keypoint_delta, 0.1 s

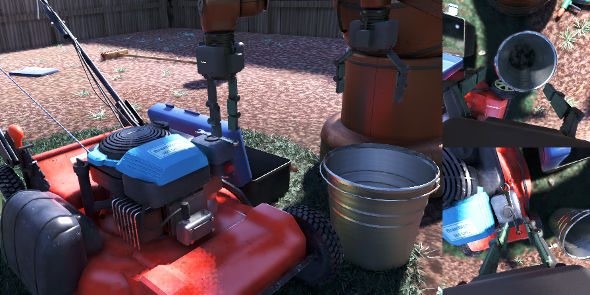R -7 309 891, 1 100 1, 72 -1 69, 40. L 349 286 984, 0 100 0, 71 0 -71, 138. Camera 714, -2 38 92, 100 5 0

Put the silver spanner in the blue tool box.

R501505500496499499496501499 L500500500
